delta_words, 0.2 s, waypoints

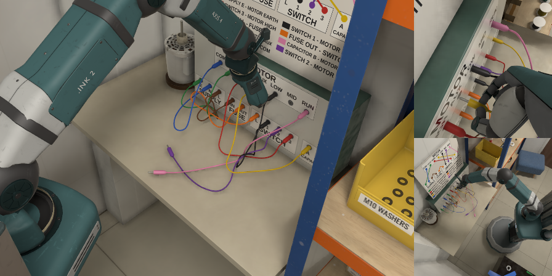R 120 739 937, -12 68 72, 50 67 -55, 0, tips 17 34 107, 19 55 110, 7 45 62. Base. Camera 1717, 1 70 72, 100 -1 0

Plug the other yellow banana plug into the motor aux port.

R right 3 away 3 tipaway 0 close 1t502513493i502487491m500500501 B500500500
